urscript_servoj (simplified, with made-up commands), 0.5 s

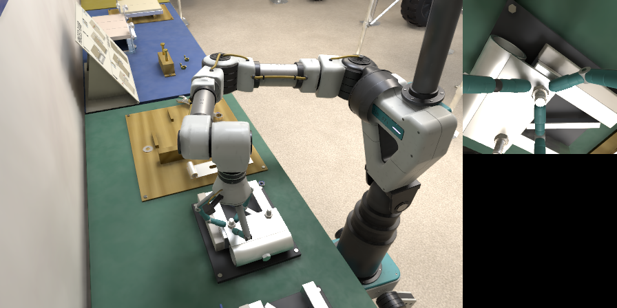R joints 103 19 -84 93 -88 97 -25, 519 46 40, 0 0 -100, 14 -99 0, 25, tips 0 -19 167, 16 9 167, -17 10 167. Torso joints 212. Base. Camera 658 509 730, -21 -72 -66, -96 28 0
servoj([1.7960, 0.3373, -1.4675, 1.6173, -1.5309, 1.6894, -0.4288])
rq_move(219)
set_thumb([0.000, -0.019, 0.167])
set_index([0.016, 0.009, 0.167])
set_middle([-0.017, 0.010, 0.167])
set_torso([0.212])
set_base([0.000, 0.000, 0.0000])

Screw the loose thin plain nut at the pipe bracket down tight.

servoj([1.7897, 0.3399, -1.4588, 1.6190, -1.5351, 1.6913, -1.7522])
set_index([0.016, 0.010, 0.167])
set_middle([-0.017, 0.010, 0.168])
set_base([0.000, 0.000, 0.0001])
